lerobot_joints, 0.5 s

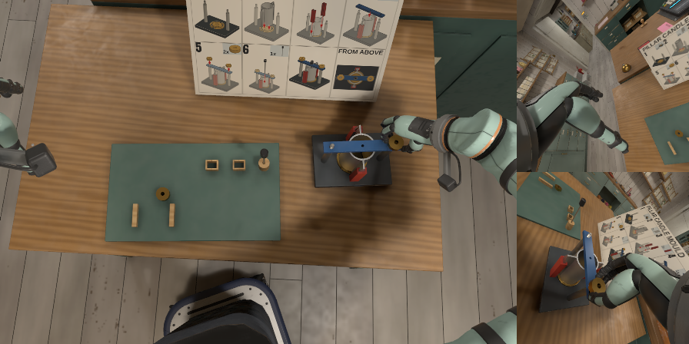R joints 45 105 -80 95 -39 35 100, 374 -510 1000, -1 0 -100, 84 55 -1, 25, tips 13 20 104, 20 57 105, 5 58 106. L joints 128 49 -87 95 123 -95 103, 467 30 1350, 0 0 -100, -100 0 0, 81, tips 13 10 103, 18 -89 104, 3 -90 105. Torso joints 357. Base. Camera 226 -174 1829, 21 -7 -98, -32 -95 0
{"right_j1.pos": 45.5, "right_j2.pos": 104.5, "right_j3.pos": -80.1, "right_j4.pos": 95.0, "right_j5.pos": -39.0, "right_j6.pos": 34.9, "right_j7.pos": 100.3, "right_grip.pos": 31, "right_thumb_x.pos": 13.3, "right_thumb_y.pos": 20.2, "right_thumb_z.pos": 104.3, "right_index_x.pos": 20.5, "right_index_y.pos": 57.3, "right_index_z.pos": 105.4, "right_middle_x.pos": 5.3, "right_middle_y.pos": 57.5, "right_middle_z.pos": 105.5, "left_j1.pos": 128.1, "left_j2.pos": 48.7, "left_j3.pos": -87.4, "left_j4.pos": 94.9, "left_j5.pos": 123.5, "left_j6.pos": -95.4, "left_j7.pos": 102.8, "left_grip.pos": 100, "left_thumb_x.pos": 12.7, "left_thumb_y.pos": 10.3, "left_thumb_z.pos": 103.3, "left_index_x.pos": 17.8, "left_index_y.pos": -89.0, "left_index_z.pos": 104.3, "left_middle_x.pos": 3.4, "left_middle_y.pos": -89.5, "left_middle_z.pos": 105.2, "t1.pos": 356.9, "forward.pos": 0.0, "left.pos": 0.0, "turn_left.pos": 0.0}

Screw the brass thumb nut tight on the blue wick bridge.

{"right_j1.pos": 49.3, "right_j2.pos": 108.4, "right_j3.pos": -85.6, "right_j4.pos": 106.0, "right_j5.pos": -71.6, "right_j6.pos": 14.9, "right_j7.pos": 161.6, "right_grip.pos": 29, "right_thumb_x.pos": 13.4, "right_thumb_y.pos": 20.2, "right_thumb_z.pos": 104.4, "right_index_x.pos": 20.5, "right_index_y.pos": 58.4, "right_index_z.pos": 105.5, "right_middle_x.pos": 5.4, "right_middle_y.pos": 58.6, "right_middle_z.pos": 105.5, "left_j1.pos": 128.2, "left_j2.pos": 48.7, "left_j3.pos": -87.5, "left_j4.pos": 94.9, "left_j5.pos": 123.4, "left_j6.pos": -95.5, "left_j7.pos": 102.9, "left_grip.pos": 100, "left_thumb_x.pos": 12.7, "left_thumb_y.pos": 10.3, "left_thumb_z.pos": 103.3, "left_index_x.pos": 17.8, "left_index_y.pos": -89.0, "left_index_z.pos": 104.3, "left_middle_x.pos": 3.4, "left_middle_y.pos": -89.5, "left_middle_z.pos": 105.2, "t1.pos": 356.9, "forward.pos": 0.1, "left.pos": 0.0, "turn_left.pos": 0.0}
